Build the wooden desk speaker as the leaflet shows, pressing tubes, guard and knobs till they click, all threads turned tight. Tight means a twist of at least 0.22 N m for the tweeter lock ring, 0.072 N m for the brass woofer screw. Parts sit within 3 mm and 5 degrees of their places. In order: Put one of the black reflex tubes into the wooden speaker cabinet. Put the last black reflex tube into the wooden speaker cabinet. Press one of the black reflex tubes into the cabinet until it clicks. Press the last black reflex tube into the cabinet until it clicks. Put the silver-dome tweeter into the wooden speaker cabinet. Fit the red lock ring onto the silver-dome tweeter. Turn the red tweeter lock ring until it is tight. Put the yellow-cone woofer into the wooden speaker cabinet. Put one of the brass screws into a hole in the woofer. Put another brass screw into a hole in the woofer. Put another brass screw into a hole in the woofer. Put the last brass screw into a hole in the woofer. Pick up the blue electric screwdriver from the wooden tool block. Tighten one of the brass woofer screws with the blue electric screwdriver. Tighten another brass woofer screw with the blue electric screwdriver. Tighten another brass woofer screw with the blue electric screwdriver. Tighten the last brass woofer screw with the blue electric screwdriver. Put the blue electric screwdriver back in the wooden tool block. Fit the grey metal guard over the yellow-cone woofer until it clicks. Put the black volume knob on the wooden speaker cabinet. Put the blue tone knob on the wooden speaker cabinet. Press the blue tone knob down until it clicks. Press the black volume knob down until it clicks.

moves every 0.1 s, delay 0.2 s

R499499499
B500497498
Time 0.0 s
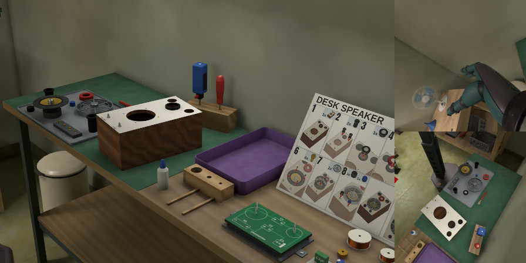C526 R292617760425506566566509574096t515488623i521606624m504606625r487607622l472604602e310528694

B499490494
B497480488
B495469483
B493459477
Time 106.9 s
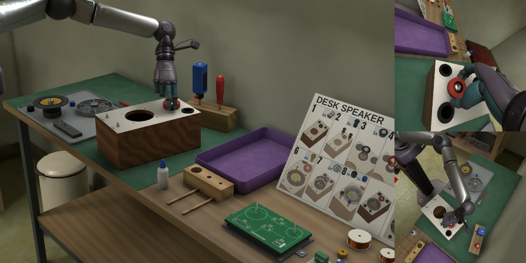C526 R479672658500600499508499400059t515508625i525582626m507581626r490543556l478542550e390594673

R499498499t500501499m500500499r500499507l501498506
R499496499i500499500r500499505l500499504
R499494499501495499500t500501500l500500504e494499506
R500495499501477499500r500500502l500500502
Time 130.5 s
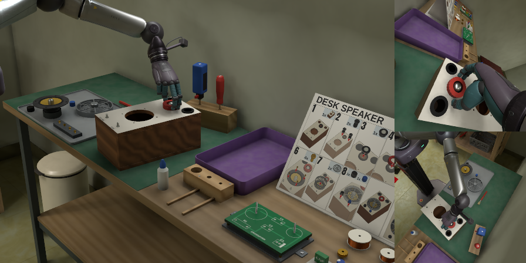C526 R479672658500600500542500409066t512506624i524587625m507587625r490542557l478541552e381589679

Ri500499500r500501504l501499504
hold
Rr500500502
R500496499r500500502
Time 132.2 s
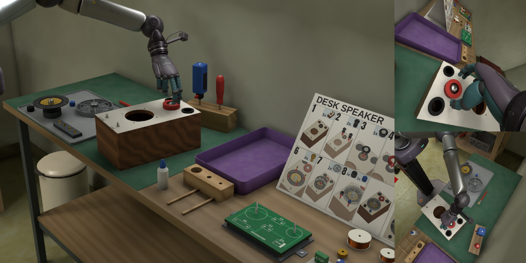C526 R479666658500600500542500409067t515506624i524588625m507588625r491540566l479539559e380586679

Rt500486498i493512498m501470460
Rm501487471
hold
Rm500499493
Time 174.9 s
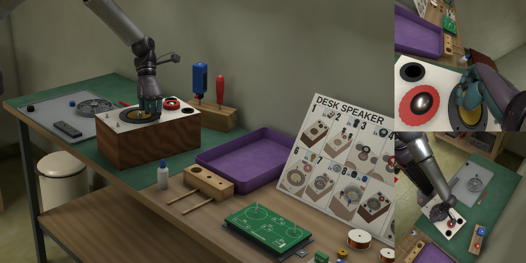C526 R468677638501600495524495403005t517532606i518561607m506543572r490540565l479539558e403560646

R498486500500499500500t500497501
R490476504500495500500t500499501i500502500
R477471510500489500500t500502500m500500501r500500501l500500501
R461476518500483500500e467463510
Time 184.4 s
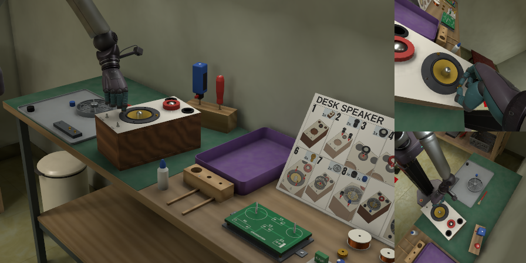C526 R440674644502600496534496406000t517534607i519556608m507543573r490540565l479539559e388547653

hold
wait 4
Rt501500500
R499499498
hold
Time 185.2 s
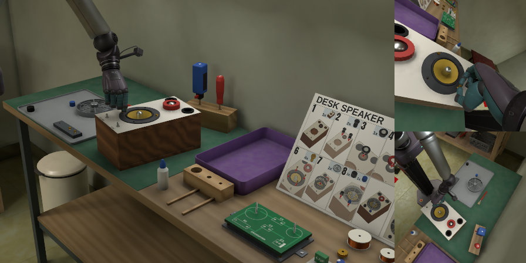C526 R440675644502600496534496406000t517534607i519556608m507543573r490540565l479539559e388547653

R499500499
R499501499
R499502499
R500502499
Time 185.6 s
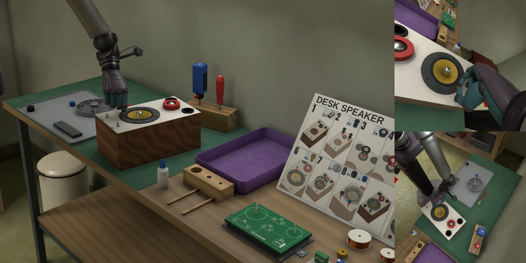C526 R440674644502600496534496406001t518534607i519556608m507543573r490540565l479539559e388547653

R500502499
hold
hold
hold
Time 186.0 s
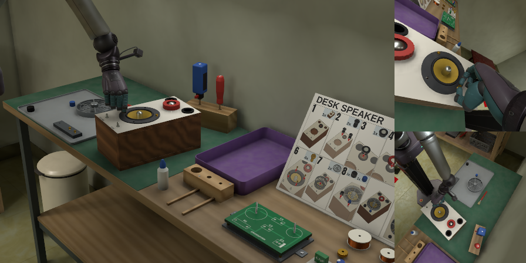C526 R440675644502600496534496406001t518534607i519556608m507543573r490540565l479539559e388548653

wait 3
R499499499
R498499498
hold
hold
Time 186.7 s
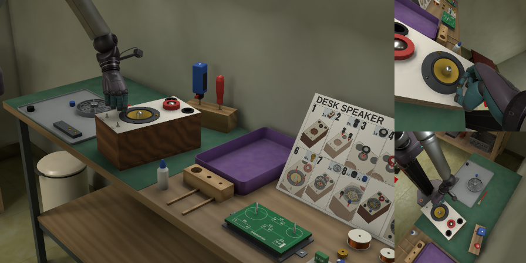C526 R440676644502600496534496406001t518534607i519556608m507543573r490540565l479539559e388548653

R500500499
R500501499
R500502499
R499503499
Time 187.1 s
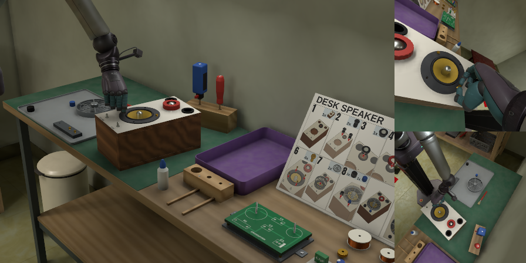C526 R440676644502600496534496406001t518534607i519556608m507543573r490540565l479539559e388548653

hold
hold
hold
hold
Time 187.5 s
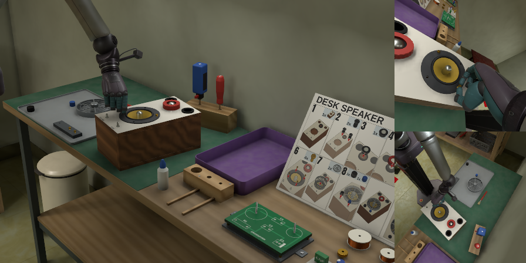C526 R440676644502600496534496406001t518534607i519556608m507543573r490540565l479539559e389548653

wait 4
R499500499
R499501499
hold
Rt500502499
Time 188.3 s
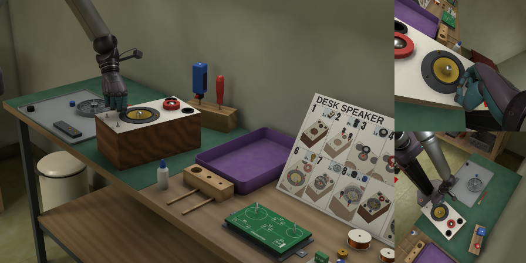C526 R440677644502600496534496406001t518534607i519556608m507543573r490540565l479539559e389548654

hold
hold
Rt500501500
R500500499t500499500
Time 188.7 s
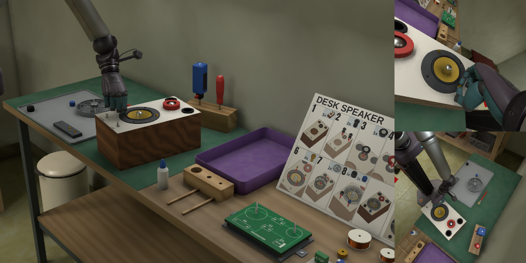C526 R439677644502600496534496406000t518534607i519556608m507543573r490540565l479539559e389549654

Rt500497500i500502500
Rt500495502i499505500
Rt500495501i499506500
hold
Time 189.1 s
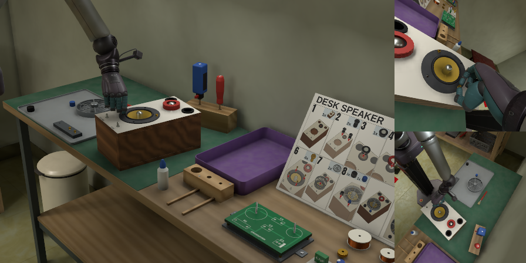C526 R440677644502600496534495406001t518533606i519556608m507543573r490540565l479539559e389549654

Rt500497499
Rt500498499
R499495499
R498486500500499500500t500502500i500501500m500500501
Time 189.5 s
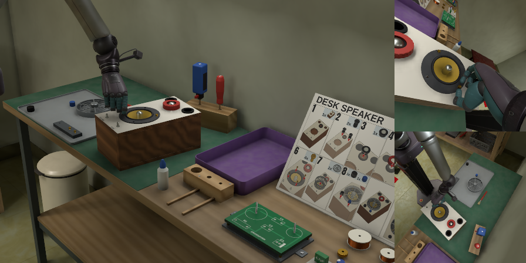C526 R440677644502600496534496406009t518529607i518562608m507543573r490540565l479539559e389549654

R493479502500495500500r500500501l500500501
R485476507500489500500
R475482514500484500500t500501500e473478505
R466492520500480500500t500501500m500500501e470484512
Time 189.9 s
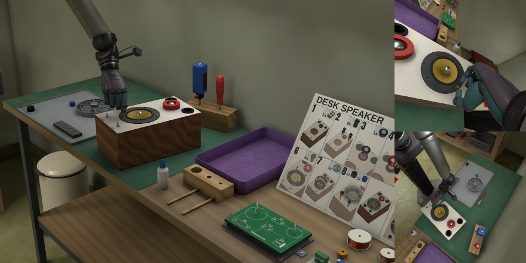C526 R439673644502600496536496407008t518529606i518563608m507543573r490540565l479539559e387546652

R461504523500479500500e471492519
R459512523500479500500e472499522
R459516523500479500500
R459518523500478500500
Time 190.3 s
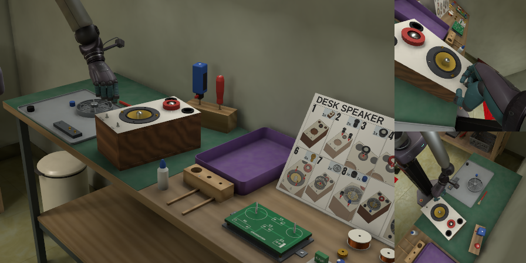C526 R429670650503600496556495417007t518531606i518563608m507543574r490540566l478539559e377539655

R460519523500478500500
R460520522500479500500
R461520522500479500500
R461521522500479500500e463517529
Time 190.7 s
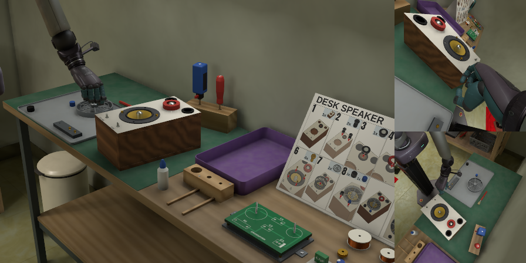C526 R414676659504600497575495434007t518531606i518563608m507543574r490540566l478539559e367541664

R463523521501478500500e461521529
R464526520501478500500e460525529
R468529518500479501500e464529527
R473531515500481501500e469532524
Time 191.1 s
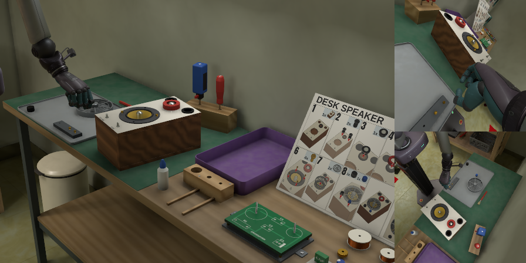C526 R401684667504600498590495456007t518531606i518563608m507543574r490540566l478539559e355547674

R480529511500484500500e477531520
R488525506501487500500
R494517503501491500500
hold
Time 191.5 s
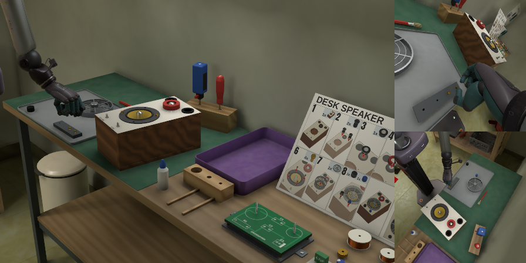C526 R390694673504600498598496479007t518531606i518563608m507543574r490540566l478539559e343558683

hold
hold
hold
hold
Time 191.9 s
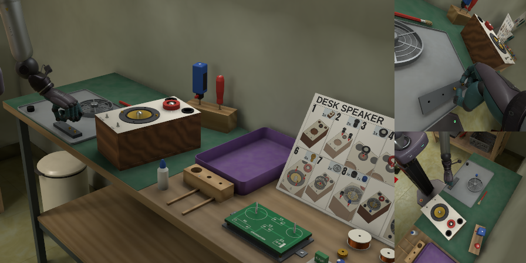C526 R389699674504600499599496487007t518531606i518563608m507543574r490540566l478539559e342563685

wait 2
R500507499
R499514499
R499517499
R499514499
R500511498
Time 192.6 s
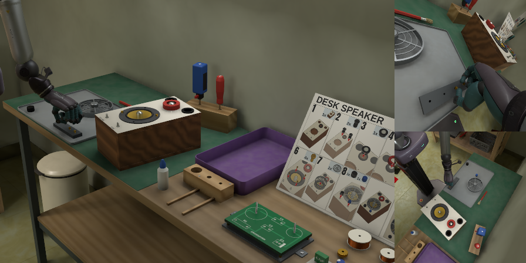C526 R389702674504600499599496486007t518531606i518563608m507543574r490540566l478539559e343565686

R500508499
R500505499
R500502499
hold
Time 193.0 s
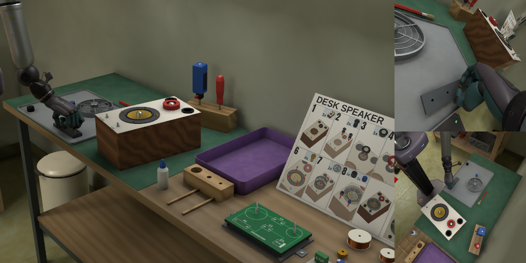C526 R389706674504600499599496486007t518531606i518563608m507543574r490540566l478539559e343570688

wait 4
Rt500505500i501495500
hold
Ri501495500
Rt500502500i500495500
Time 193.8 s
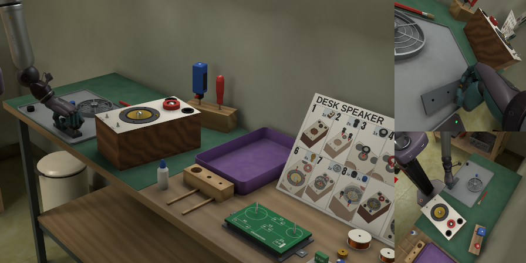C526 R389706674504600499599496486006t518531606i518562608m507543574r490540566l478539559e343570688

Ri500495500
Rt500497499i500499499
Rm500500499l500500499
Rr500500499
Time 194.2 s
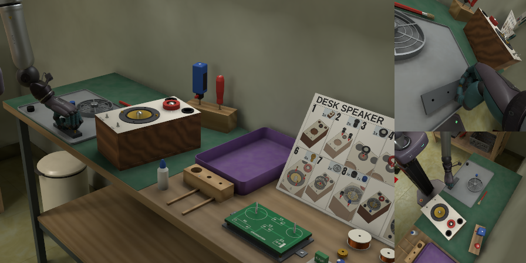C526 R389706674504600499599496486000t517535607i519556609m507543574r490540566l478539559e343570688

Rt500501500i500499500m500500498
hold
R500498499t500504501i500496501m499500501r500500501l501500501
R500494499t500501500i500499500
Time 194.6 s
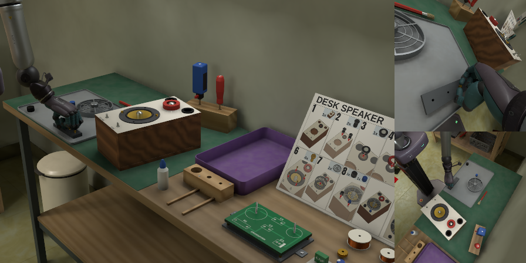C526 R389706674504600499599496486002t518533606i519556607m507543574r490540565l478539559e343570688

R500489498500501500500i500500499m500500501
R501485498500502500500t500499499m500500499r500500499l500500499
R506478497500507500500
R515469495500513500500t500501500i500499500
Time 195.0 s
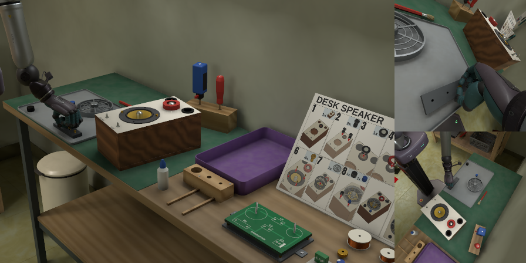C526 R389704674504600499599496486000t517534607i519555608m506543574r490540566l479539559e343569687

R526462491500518500500t500501500
R537461488500521500500
R544465485500522500500
R548469485500522500500
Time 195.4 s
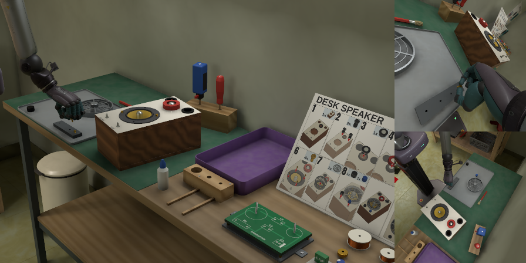C526 R392697674504600499597496476001t517534606i519555608m506543573r490540565l479539558e346559683

R550472484500522500500
R550473484500522500500
R551474484500523500500
R551475484500523500500
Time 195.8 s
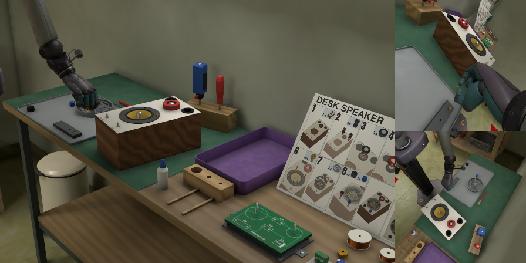C526 R409683669504600498586495449000t517534606i519556608m506543573r490540565l479539558e362548672

R552475484500523500500e533495473
R552475484500522500500e530499476
R552476484500522500500e529503479
R552479484500522500500e530508481
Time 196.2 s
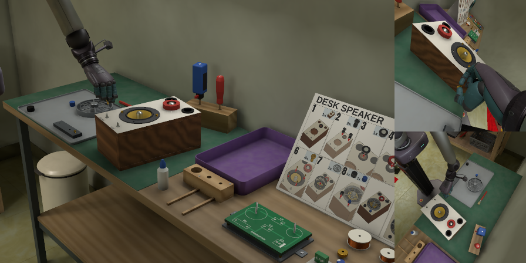C526 R428674664503600497568495427000t517534606i519556608m506543573r490540565l479539558e375544661

R551487485500522500500e530515485
R547498486500520500500e531524490
R537508489500517500500e527528496
R522517492500512500500
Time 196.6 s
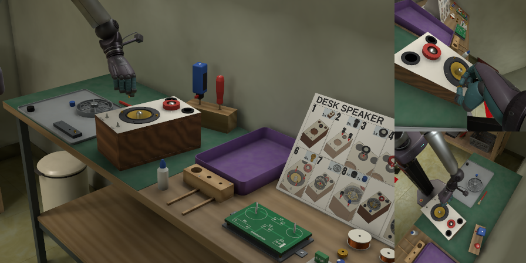C526 R446667659502600496546495411000t517534606i519556608m506543573r490540565l479539558e386546654

R510517496500507500500
R502511498500503499500
hold
hold
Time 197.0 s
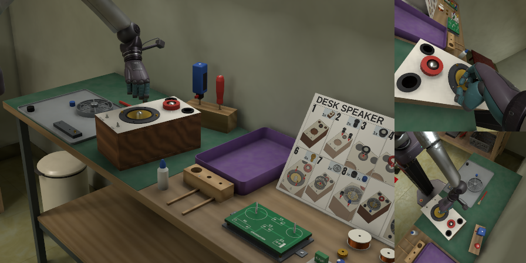C526 R456672656501600495531495405000t517534606i519556608m506543573r490540565l479539558e394555654

hold
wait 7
R500502499
R501504499
R501505499
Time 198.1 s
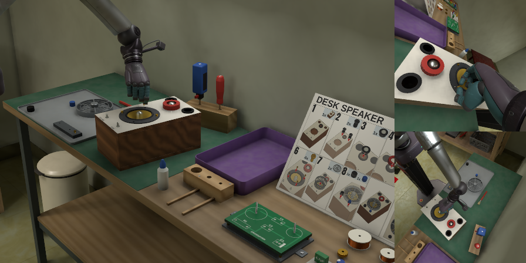C526 R457673656502600495530495405000t517534606i519556608m506543573r490540565l479539558e394556654

R501504499
hold
hold
hold
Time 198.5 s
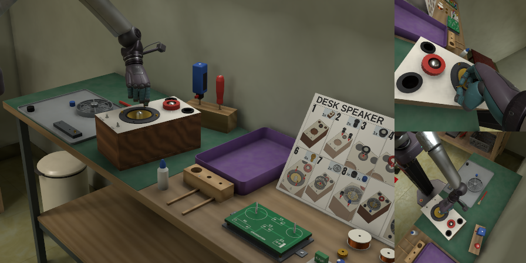C526 R457674656502600495530495405000t517534606i519556608m506543573r490540565l479539558e395557654

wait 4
R499500499
R499501499
R499502499
R499503499
hold
hold
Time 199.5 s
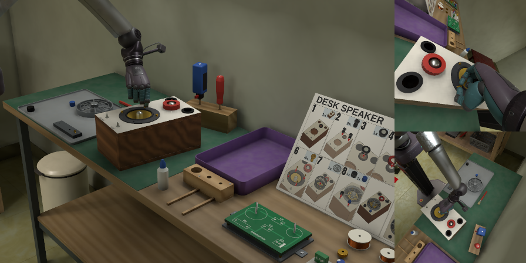C526 R457675656502600495530495405000t517534606i519556608m506543573r490540565l479539558e395558655

hold
hold
hold
hold
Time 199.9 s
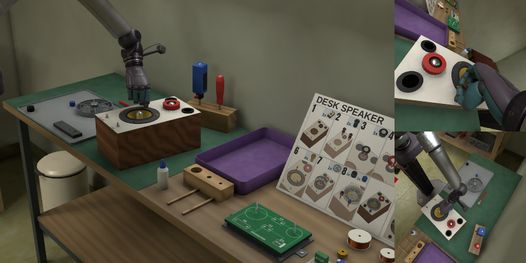C526 R457676656502600495530495405000t517534606i519556608m506543573r490540565l479539558e395558655

hold
R499499499
R498499499
hold
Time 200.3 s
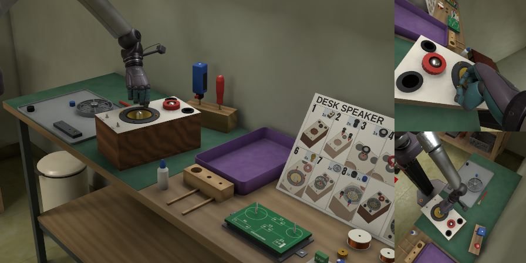C526 R457676656502600495530495405000t517534606i519556608m506543573r490540565l479539558e395558655

hold
R499500499
R499501499
R499502498
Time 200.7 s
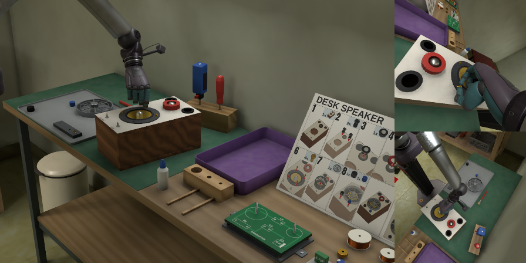C526 R457675656502600495530495405000t517534606i519556608m506543573r490540565l479539558e395558655

R499502499
R500502499
R500501499
hold
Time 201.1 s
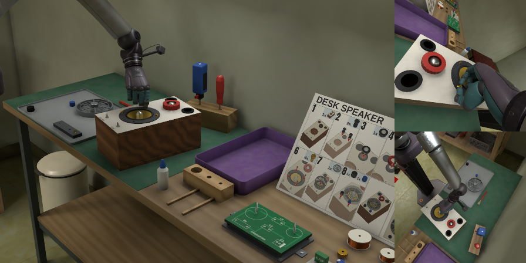C526 R456676656502600495530495405000t517534606i519556608m506543573r490540565l479539558e395558655

hold
hold
hold
hold
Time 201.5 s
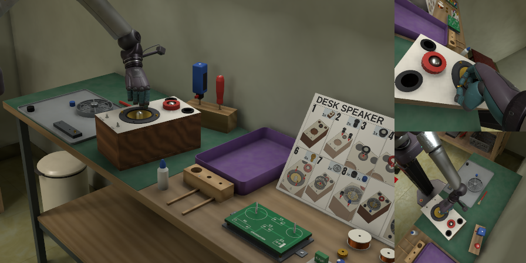C526 R457676656502600495530495405000t517534606i519556608m506543573r490540565l479539558e395558655

R499498499
R499497499
hold
hold
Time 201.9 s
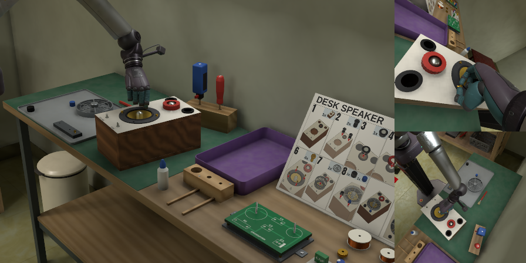C526 R457676656502600495530495405000t517534606i519556608m506543573r490540565l479539558e395558655

hold
hold
hold
hold
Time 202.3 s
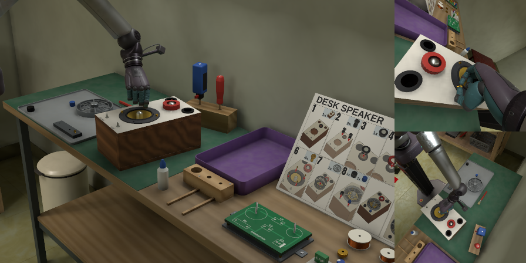C526 R456676656502600495530495405000t517534606i519556608m506543573r490540565l479539558e395558655

hold
R500501499
R500502500
R499503500
R499503500
R499502499
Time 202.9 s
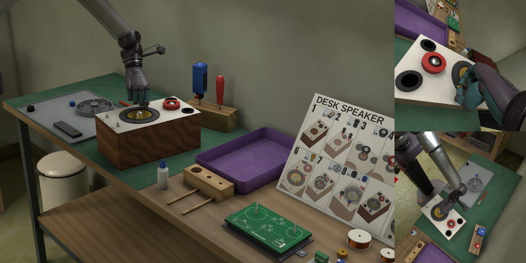C526 R457676656502600495530495405000t517534606i519556608m506543573r490540565l479539558e395558655

hold
Rt500501500i500499500
hold
hold
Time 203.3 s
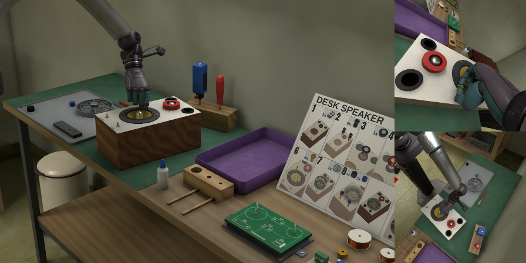C526 R456677656502600495530495405000t517534606i519555608m506543573r490540565l479539558e396559655

hold
hold
R500498499
R500496499
hold
